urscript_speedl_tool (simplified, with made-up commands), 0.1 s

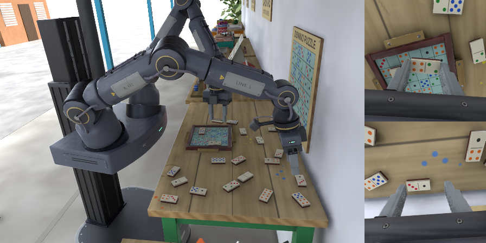R 293 463 668, 20 98 -3, 17 0 99, 61. L 115 456 1027, 0 100 0, 87 0 -49, 46. Base. Camera 518, -3 41 91, 100 8 0

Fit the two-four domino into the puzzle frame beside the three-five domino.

right: speedl(in_tool([-0.043, -0.032, 0.033, -0.03, -0.11, 0.00]), a=5)
right: rq_move(113)
left: speedl(in_tool([-0.091, -0.071, -0.001, 0.02, -0.02, 1.51]), a=5)
left: rq_move(170)
set_base([0.000, 0.000, 0.00])
